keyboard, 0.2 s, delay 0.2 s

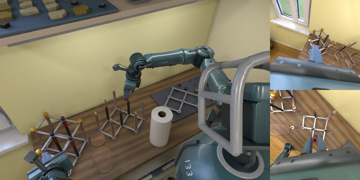R -53 664 670, -29 96 3, 9 0 100, 18. L -300 589 304, -54 49 68, 78 -1 63, 0. Base. Camera 906, -1 69 73, 100 1 0

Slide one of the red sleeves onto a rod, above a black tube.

R> a4 f5 s1 x8
